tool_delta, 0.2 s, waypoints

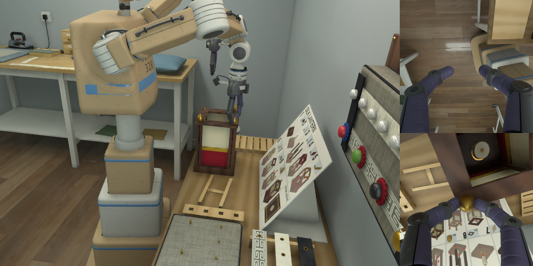R 135 442 1039, 0 100 0, 49 0 87, 18, tips 0 -17 145, 0 18 146. L 74 383 1465, 0 100 1, -15 1 -99, 37, tips 0 27 146, 0 -26 146. Base. Camera 668, 1 43 90, 100 -3 0

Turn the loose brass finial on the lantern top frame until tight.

R500501499500500562485t500508497i500488496 L500500500500500500501t500500500i500500500 B500500500
